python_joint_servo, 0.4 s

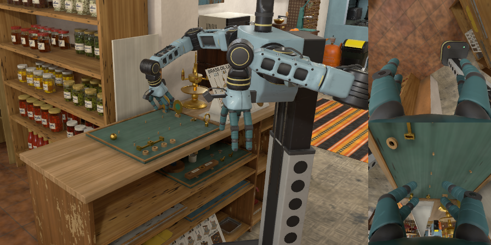R joints 77 66 -96 107 79 -97 90, 373 -356 147, -29 -26 -92, 68 -73 -1, 46, tips 18 -31 131, 19 31 131, -19 30 131, -19 -31 131. L joints 93 116 -74 133 -78 104 -72, 264 429 335, 0 0 -100, 0 -100 0, 112, tips 19 66 131, 19 -66 131, -19 -66 131, -19 66 131. Torso joints 783. Base. Camera 552 1350 751, -15 -92 -37, -99 16 1
right.servo_j([1.342, 1.156, -1.679, 1.870, 1.386, -1.696, 1.567])
right.gripper.move(0.046)
right.move_thumb(0.018, -0.031, 0.131)
right.move_index(0.019, 0.031, 0.131)
right.move_middle(-0.019, 0.030, 0.131)
right.move_ring(-0.019, -0.031, 0.131)
left.servo_j([1.624, 2.020, -1.293, 2.319, -1.363, 1.824, -1.249])
left.gripper.move(0.112)
left.move_thumb(0.019, 0.066, 0.131)
left.move_index(0.019, -0.066, 0.131)
left.move_middle(-0.019, -0.066, 0.131)
left.move_ring(-0.019, 0.066, 0.131)
torso.move(0.783)
base.move(0.000, 0.000, 0.000)

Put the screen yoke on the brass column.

right.servo_j([1.306, 0.772, -1.712, 1.585, 1.425, -1.611, 1.727])
right.move_thumb(0.018, -0.032, 0.131)
right.move_index(0.019, 0.032, 0.131)
right.move_middle(-0.019, 0.031, 0.131)
left.servo_j([1.626, 2.020, -1.289, 2.317, -1.359, 1.829, -1.249])
torso.move(0.782)
